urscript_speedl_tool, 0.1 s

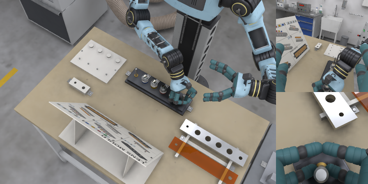R 217 1150 579, 31 76 -58, -87 -1 -49, 0, tips 19 -6 109, 19 7 109, -19 12 110, -19 -14 110. L 262 882 536, -95 13 28, 26 -14 96, 112, tips 19 66 131, 19 -66 131, -19 -66 131, -19 66 131. Base. Camera 1201, 0 87 49, 100 -1 0

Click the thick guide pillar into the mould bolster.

speedl(in_tool([-0.014, -0.001, 0.011, 0.00, 0.00, 0.00]), a=5) # right
rq_move(255) # right
set_thumb([0.000, 0.000, 0.000]) # right
set_index([0.000, 0.000, 0.000]) # right
set_middle([0.000, 0.000, 0.000]) # right
set_ring([0.000, 0.000, 0.000]) # right
speedl(in_tool([0.000, 0.000, 0.000, 0.00, 0.00, 0.00]), a=5) # left
rq_move(0) # left
set_thumb([0.000, 0.000, 0.000]) # left
set_index([0.000, 0.000, 0.000]) # left
set_middle([0.000, 0.000, 0.000]) # left
set_ring([0.000, 0.000, 0.000]) # left
set_base([0.000, 0.000, 0.00])
